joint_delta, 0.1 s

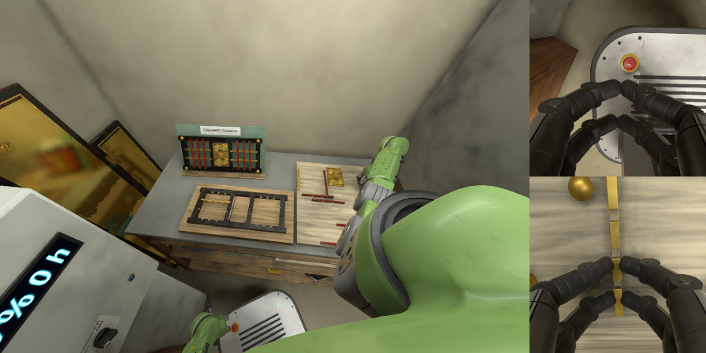R joints 57 37 26 31 142 115 23, 392 -682 797, 0 0 -100, 48 88 0, 2, tips 18 -10 146, 18 9 147, -18 9 146, -18 -9 146. L joints -27 -35 5 87 18 -67 136, 159 156 492, 0 0 -100, 0 -100 0, 0, tips 18 9 146, 18 -4 146, -18 -6 146, -18 7 146. Torso joints 656. Base. Head -22 50. Camera 102 -31 1498, 59 -24 -77, -38 -92 0

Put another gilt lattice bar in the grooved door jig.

R499482534509483533481498t500527483i500463473m500463474r500537474 L501500500500500500499500t500497499i500504499m500504499r500497498
